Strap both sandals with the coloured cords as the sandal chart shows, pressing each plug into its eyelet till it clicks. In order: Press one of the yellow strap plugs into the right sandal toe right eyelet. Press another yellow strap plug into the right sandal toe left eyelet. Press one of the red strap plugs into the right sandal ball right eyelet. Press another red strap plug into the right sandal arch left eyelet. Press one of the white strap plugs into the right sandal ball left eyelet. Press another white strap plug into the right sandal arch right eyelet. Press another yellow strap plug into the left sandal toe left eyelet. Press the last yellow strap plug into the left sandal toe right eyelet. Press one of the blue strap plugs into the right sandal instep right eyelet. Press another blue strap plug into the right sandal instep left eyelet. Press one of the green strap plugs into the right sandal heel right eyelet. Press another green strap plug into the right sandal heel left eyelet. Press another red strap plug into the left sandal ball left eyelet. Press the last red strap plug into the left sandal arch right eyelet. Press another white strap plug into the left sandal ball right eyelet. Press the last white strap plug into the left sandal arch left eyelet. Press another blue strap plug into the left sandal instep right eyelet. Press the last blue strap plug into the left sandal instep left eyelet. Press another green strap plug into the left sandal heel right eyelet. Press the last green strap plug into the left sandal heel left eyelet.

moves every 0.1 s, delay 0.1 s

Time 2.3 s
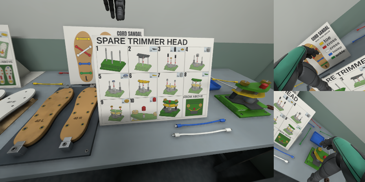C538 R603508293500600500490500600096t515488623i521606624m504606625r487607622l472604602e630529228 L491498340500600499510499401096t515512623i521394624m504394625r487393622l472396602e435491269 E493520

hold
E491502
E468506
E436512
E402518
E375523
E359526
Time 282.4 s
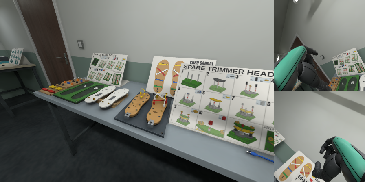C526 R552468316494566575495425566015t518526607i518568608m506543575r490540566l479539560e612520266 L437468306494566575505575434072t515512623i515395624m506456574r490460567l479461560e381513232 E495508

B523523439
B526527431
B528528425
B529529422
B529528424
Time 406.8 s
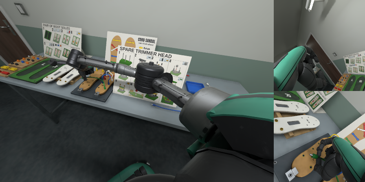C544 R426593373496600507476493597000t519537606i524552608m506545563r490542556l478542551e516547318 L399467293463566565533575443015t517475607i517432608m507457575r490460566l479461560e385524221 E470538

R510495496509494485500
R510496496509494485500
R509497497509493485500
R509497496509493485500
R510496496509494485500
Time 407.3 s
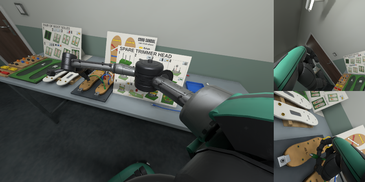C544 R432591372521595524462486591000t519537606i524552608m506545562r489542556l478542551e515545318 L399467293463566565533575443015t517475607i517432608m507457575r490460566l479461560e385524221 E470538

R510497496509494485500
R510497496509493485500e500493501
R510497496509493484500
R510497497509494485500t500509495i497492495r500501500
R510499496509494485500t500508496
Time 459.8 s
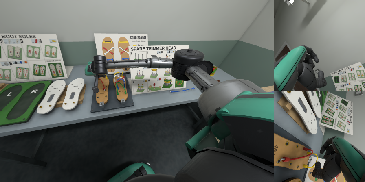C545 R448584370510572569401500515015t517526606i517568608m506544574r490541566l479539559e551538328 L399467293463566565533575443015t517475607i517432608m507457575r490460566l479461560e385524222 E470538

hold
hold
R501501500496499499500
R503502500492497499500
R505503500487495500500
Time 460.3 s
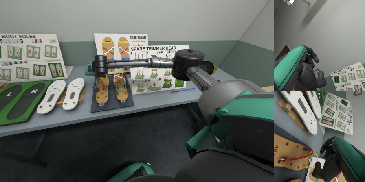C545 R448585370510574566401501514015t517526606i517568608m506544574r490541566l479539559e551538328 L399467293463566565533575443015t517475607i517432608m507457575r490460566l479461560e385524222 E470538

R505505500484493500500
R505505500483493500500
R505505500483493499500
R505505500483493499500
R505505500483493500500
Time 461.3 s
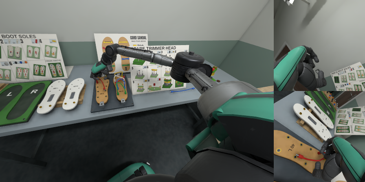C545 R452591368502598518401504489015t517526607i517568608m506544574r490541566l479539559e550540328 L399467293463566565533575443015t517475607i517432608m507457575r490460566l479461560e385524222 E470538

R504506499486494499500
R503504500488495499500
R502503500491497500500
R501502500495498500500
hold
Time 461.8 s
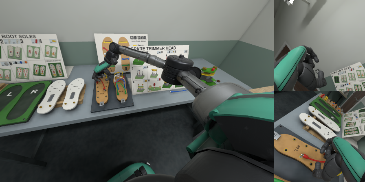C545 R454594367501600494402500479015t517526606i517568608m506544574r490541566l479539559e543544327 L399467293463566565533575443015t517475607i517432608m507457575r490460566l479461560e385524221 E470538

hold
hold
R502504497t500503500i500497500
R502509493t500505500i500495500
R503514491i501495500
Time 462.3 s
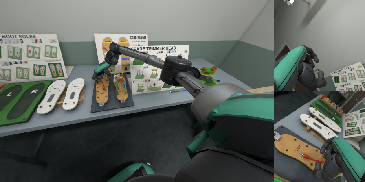C545 R454595366501600493402500478015t517526606i517568608m506544574r490541566l479539559e542544327 L399467293463566565533575443015t517475607i517432608m507457575r490460566l479461560e385524222 E470538

R503517491501501500500t501503499i501497499
R502517493t500499500i500498500
R501514496t500498499i500498499
R500509499t500504498i501493498m500500498r500500498l500500498
R500506500t500501500i500499500m500500501r500500501l501500500
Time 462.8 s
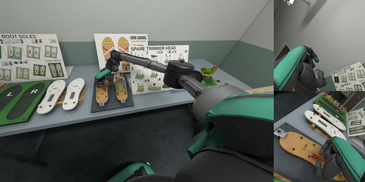C545 R455603363502600494402500479009t517530606i518563608m506544574r490541566l479539559e546548326 L399467293463566565533575443015t517475607i517432608m507457575r490460566l479461560e385524222 E470538

R500504500t501504499i501496499m500500499r500500499l500500499
R500503500t500499501i499504501m500500501r500500502l500500501
Rt500499501m500500501r500500501l500500501
Ri499503501
Rt500502501i500497501
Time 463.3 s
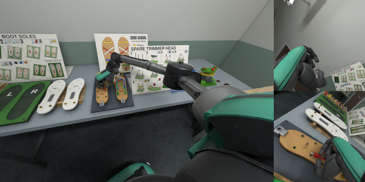C545 R455605363502600494402500479006t518532606i518562607m506543574r490540566l478539559e546549326 L399467293463566565533575443015t517475607i517432608m507457575r490460566l479461560e385524222 E470538

Rt500505500
Ri501495500
Ri501495500
Ri501495500
Rt500501500i500495500
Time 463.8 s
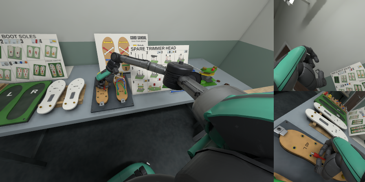C545 R455605363501600494402500479000t518536606i519557608m506543574r490540566l479539560e546549326 L399467293463566565533575443015t517475607i517432608m507457575r490460566l479461560e385524222 E470538

Rt500501500i500495499
Rt500503500i500500499
Rt500502498i501496497m500500499r500500499
Rt501507496i502491495m500500497r500500497l500500497
Rt501507496i502490495l501500497
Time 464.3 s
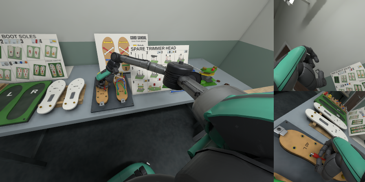C545 R455605363502600494402500479000t518537606i519555608m506543574r490541566l479539560e546549326 L399467293463566565533575443015t517475607i517432608m507457575r490460566l479461560e385524222 E470538

R500497500m500500497r500500497
R501494500m500500497r500500497l501501497
R503491500t500508496i500491495m500500497
R505491501m500500497r500500497
R504494501t500509495m500500497r500500497l500500498
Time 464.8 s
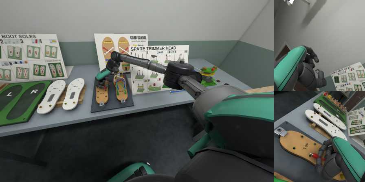C545 R456603363502600494402500479000t519537606i521553608m506543569r490540561l479540555e546548326 L399467293463566565533575443015t517475607i517432608m507457575r490460566l479461560e385524222 E470538

Rt500510495i499490494m500500497l500500498
Rm500500497r500501497l500500498
Rt500511494m500500497l500501498
Ri502489493m500501498
R501497500t501512494m500501498r500501499
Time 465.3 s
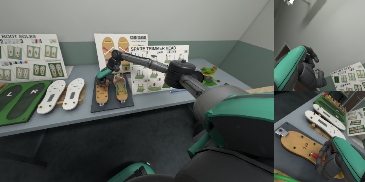C545 R457602363501600494402500479000t518537606i519552608m506543565r490541557l479540552e547548327 L399467293463566565533575443015t517475607i517432608m507457575r490460566l479461560e385524222 E470538

R501487500502500500500m500501499l500501499e504490502
R500477500505501500500m500501499r499501499
R500477501511503500500r499501499
R501484501515504500500t501512493
R501490502518504500500
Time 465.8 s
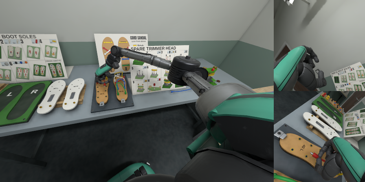C545 R457595364502600502402502481000t518538606i519552608m506545563r490542556l478542551e551543327 L399467293463566565533575443015t517475607i517432608m507457575r490460566l479461560e385524221 E470538

R500494502518504499500
R500496502518505499500
R500496502518505500500
R500496501518504500500
R500497501518504500500i503488492
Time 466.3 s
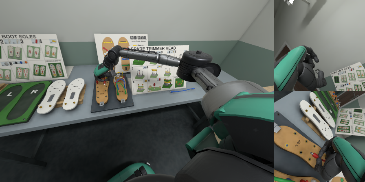C545 R457591366504593536401508492000t518538606i519552608m506545563r490543556l478542551e559538327 L399467293463566565533575443015t517475607i517432608m507457575r490460566l479461560e385524222 E470538

R500497501518504500500t502514492i503487491e504493500
R500497502519504500500
R500497502519504499500i503486491
R500497503518505499500
R499497503518504499500
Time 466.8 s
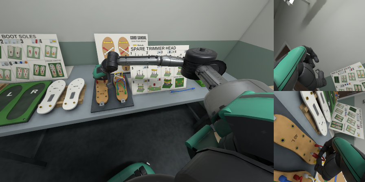C545 R457589368508579561400509501000t518538606i519552608m506545563r490543556l478542551e560536327 L399467293463566565533575443015t517475607i517432608m507457575r490460566l479461560e385524222 E470538

R499497503519504500500t502515491
R500498503519504500500t502516491i503485490
R500498503518505500500t502517490i504485489
R500498502517504499500t502518489i504484488
R500498502516504499500t502519488i504482487
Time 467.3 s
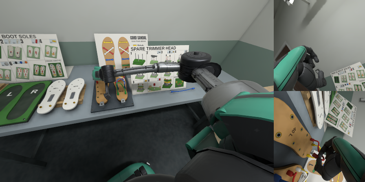C545 R457587371514555582401508512000t518538607i519552608m506545562r490543556l478542551e557540327 L399467293463566565533575443015t517475607i517432608m507457575r490460566l479461560e385524222 E470538

R500498502513503500500
R499499502510502500500
hold
hold
R501499500501500500500
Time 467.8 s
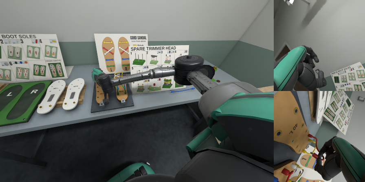C545 R457586372519538591402505518000t518538607i519552608m506545562r490543556l478542551e554543327 L399467293463566565533575443015t517475607i517432608m507457575r490460566l479461560e385524222 E470538

hold
hold
R499505500500500499500e497498500
R499511499501500498500
R499517499501499497500
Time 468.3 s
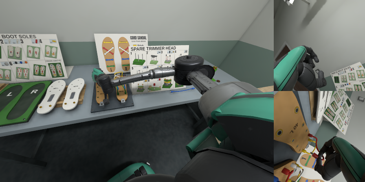C545 R457587372519537591402506518000t518538607i519552608m506545562r490543556l478542551e554543327 L399467293463566565533575443015t517475607i517432608m507457575r490460566l479461560e385524222 E470538

R500521499501498496500
R500518500501499496500
R499513500501499497500
R499508500
R500506499
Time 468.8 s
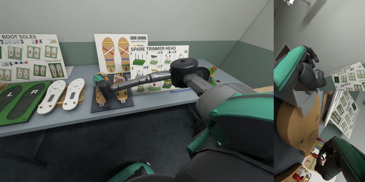C545 R457595372519534592402511517000t518538607i519552608m506545562r490543556l478542551e551546327 L399467293463566565533575443015t517475607i517432608m507457575r490460566l479461560e385524221 E470538

R501504498
R501502498
R501501498
R501502497
R500502497
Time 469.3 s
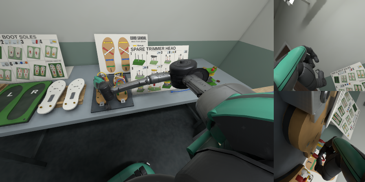C544 R457597371519534592402511516000t518538607i519551608m506545562r490543556l478542551e551547327 L399467293463566565533575443015t517475607i517432608m507457575r490460566l479461560e385524222 E470538

R499503496
R499503496t503519487
R499503496
hold
hold
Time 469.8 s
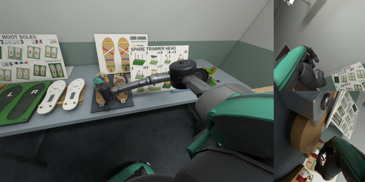C544 R457597370519534592402511517000t518538607i519551608m506545562r490543556l478542551e551548327 L399467293463566565533575443015t517475607i517432608m507457575r490460566l479461560e385524222 E470538

hold
R499505498
R499508497
R499509497
R500510496
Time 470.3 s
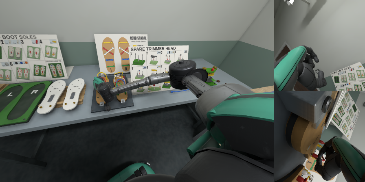C544 R456598370519533592402511517000t518538607i519551608m506545562r490543556l478542551e550548327 L399467293463566565533575443015t517475607i517432608m507457575r490460566l479461560e385524222 E470538

R500512497
R500513497
Ri504482486e497500500
hold
hold
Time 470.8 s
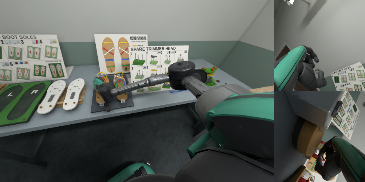C544 R456599371519533592402510517000t518538607i519552608m506545562r490543556l478542551e550549327 L399467293463566565533575443015t517475607i517432608m507457575r490460566l479461560e385524222 E470538

R500504498
R500500499i504483486
R500499499t502514491i503488490m500500502r500500502l500499501
Rt500503497i500501497m500499507r500499503l501499503
Rt500495500i499509499r500498508l501498507
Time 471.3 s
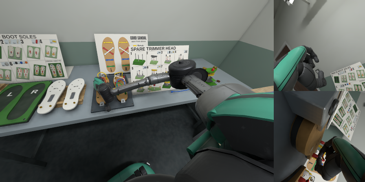C545 R457599370519534592402511516000t518538607i519552608m506545563r490542556l478542551e550548327 L399467293463566565533575443015t517475607i517432608m507457575r490460566l479461560e385524221 E470538

Rt500493501i499510499m500499509r500499505l501498505
R499499500t500493502i499510501l500499502
Rt499496500i499504501m500499504r500500502l500500502
Rt500500499m500500502l500500502
Rt500498499i500502500r500500502
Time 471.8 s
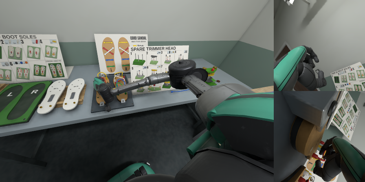C545 R456599370519534592402511516008t518531607i518563608m506543573r490541563l478539557e550548327 L399467293463566565533575443015t517475607i517432608m507457575r490460566l479461560e385524222 E470538

R500498497t500495501i500505500r500500502l500500501
R499495494l501500501
R498490491t499497500i499503500
R498484491t500499499
R501476495500501501500
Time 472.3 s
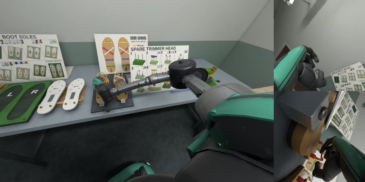C545 R456597368519534592402511516015t517526607i517568608m506543574r490541566l479539559e550547327 L399467293463566565533575443015t517475607i517432608m507457575r490460566l479461560e385524221 E470538

R505469502500503502500
R513461510499507506500e512484502
R519456516499511509500e516483502
R525455521498514511500e518484501
R528457523498515512500
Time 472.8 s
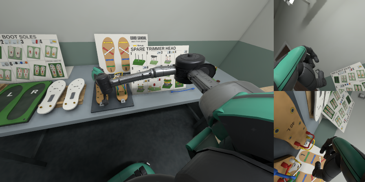C545 R461580370524536590403504525015t517526606i517568608m506543574r490541566l479539559e555541328 L399467293463566565533575443015t517475607i517432608m507457575r490460566l479461560e385524221 E470538

R529458524498515512500
R529458524499515512500
R528458524499515513500
R528457524499515513500e511487498
R529458523498516512500e509485498
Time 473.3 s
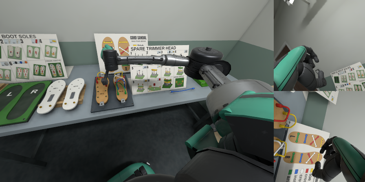C545 R476558382538546580414484549015t517526606i517568608m506543574r490541566l479539559e564535327 L399467293463566565533575443015t517475607i517432608m507457575r490460566l479461560e385524222 E470538

R529457523498516512500
R529459523498515513500
R529458524499515513500
R529458524499515512500
R529457524499515512500
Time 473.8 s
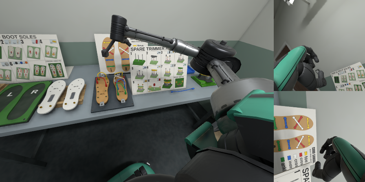C545 R492537394546559567437469571015t517526606i517568608m506543574r490541566l479539559e568529326 L399467293463566565533575443015t517475607i517432608m507457575r490460566l479461560e385524221 E470538

R529458524498515512500e496483499
R529458523498515512500
R528460522499514512500
R525465520499513511500
R520471516500510508500
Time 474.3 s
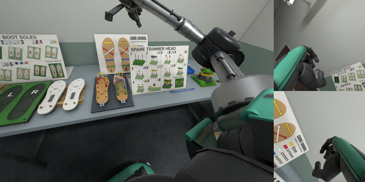C544 R507516405547571552465461585015t517526606i517568608m506543574r490541566l479539559e565522326 L399467293463566565533575443015t517475607i517432608m507457575r490460566l479461560e385524221 E470538

R515479512500507506500
R509488506500504503500
hold
hold
hold
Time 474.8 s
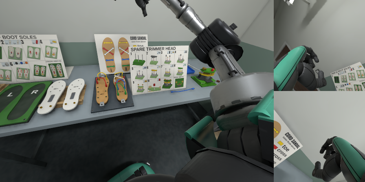C544 R513507410546576546480459589015t517526606i517568608m506543574r490541566l479539559e562518326 L399467293463566565533575443015t517475607i517432608m507457575r490460566l479461560e385524221 E470538

hold
B502494500
B504484500
B508472500
B511462499
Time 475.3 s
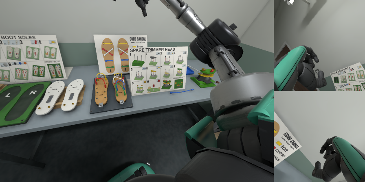C544 R513507410546576546479458588015t517526606i517568608m506543574r490541566l479539559e562518326 L399468293463566566533575443015t517475607i517432608m507457575r490460566l479461560e385524222 E470538

B513452498
B515445498
B517439499
B518435499
R500500501 B518433499
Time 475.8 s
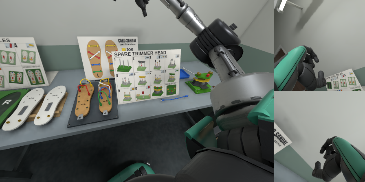C544 R513507410546576546479459589015t517526606i517568608m506543574r490541566l479539559e559518323 L399468293463566565533575443015t517475607i517432608m507457575r490460566l479461560e382524219 E470538

B518435499
B518438499
B516443498
B514450499
B511460499
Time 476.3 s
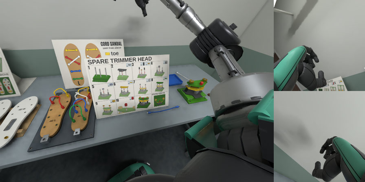C545 R513508410546576546479459589015t517526606i517568608m506543574r490541566l479539559e559518323 L399467293463566565533575442015t517475607i517432608m507457575r490460566l479461560e382524219 E470538

B508470499
B505482499
hold
hold
hold
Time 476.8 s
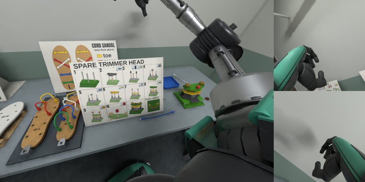C545 R513508410546576546479459589015t517526606i517568608m506543574r490541566l479539559e561518325 L399467293463566565532575442015t517475607i517432608m507457575r490460566l479461560e384524221 E470538

hold
hold
hold
hold
hold
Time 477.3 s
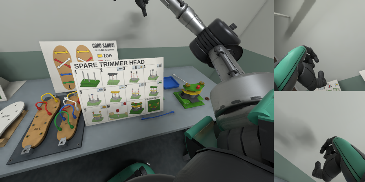C545 R513508410546576546479459589015t517526606i517568608m506543574r490541566l479539559e561518325 L399467293463566565533575442015t517475607i517432608m507457575r490460566l479461560e384524221 E470538

hold
hold
R510509501500503503500
R520519503499507506500
R530529504499510508500
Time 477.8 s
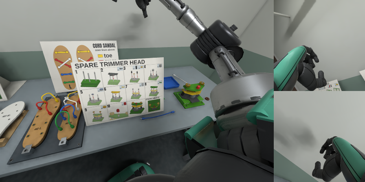C544 R516510410545577545483458589015t517526606i517568608m506543574r490541566l479539559e563519326 L399468293463566565533575443015t517475607i517432608m507457575r490460566l479461560e385524221 E470538

R535533504498512510500
R539537504498513511500
R539537504498513511500
R539537504498513510500
R539536504498513511500e522510493
